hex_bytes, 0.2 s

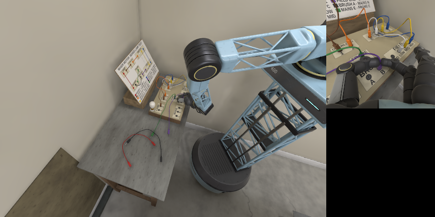R 206 851 804, -38 47 80, 89 -5 46, 0, tips 0 -13 156, 30 97 175, 0 9 159, -30 97 175. Base. Camera 1732, 5 79 61, 100 -6 0

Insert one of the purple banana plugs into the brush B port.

800800800800800800E5480073C8418008A778A80091B85A8008B2789800800800
